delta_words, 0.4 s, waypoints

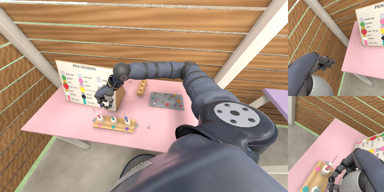R -196 431 270, -2 98 -20, -99 0 10, 3, tips 15 33 124, 16 59 126, 7 44 68, -10 41 61, -22 40 55. L -514 183 53, 0 100 0, 56 0 -83, 96, tips 15 12 123, 21 -106 124, 4 -106 125, -13 -107 122, -28 -104 102. Base. Head -34 52. Camera 625, 0 79 62, 100 0 0

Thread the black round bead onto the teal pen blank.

R right 1 down 2 near 3 tipnear 1 tipleft 1 close 3t500504499i501495499m500500500r500500501l501499500 L right 1 B500500501
